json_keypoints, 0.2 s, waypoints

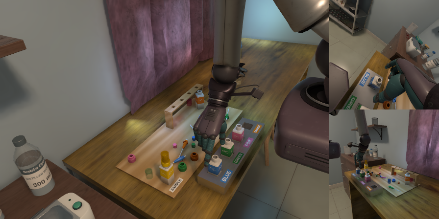R 306 107 118, -5 -1 -100, 0 100 -1, 61, tips 15 -5 124, 15 99 125, 6 43 75, -10 40 66, -21 38 59. Base. Camera 61 619 635, 53 -65 -54, -81 -58 -9
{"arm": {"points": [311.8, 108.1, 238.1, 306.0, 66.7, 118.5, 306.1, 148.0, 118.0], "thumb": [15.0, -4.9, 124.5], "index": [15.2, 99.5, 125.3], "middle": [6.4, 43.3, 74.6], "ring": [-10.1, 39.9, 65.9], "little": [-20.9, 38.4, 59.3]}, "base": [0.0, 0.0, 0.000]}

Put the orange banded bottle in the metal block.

{"arm": {"points": [329.2, 83.1, 240.1, 323.9, 49.4, 120.4, 324.3, 115.6, 120.0], "thumb": [15.0, 6.8, 124.7], "index": [14.8, 87.9, 125.5], "middle": [6.4, 43.5, 74.8], "ring": [-10.2, 40.6, 65.3], "little": [-20.7, 38.6, 59.5]}}
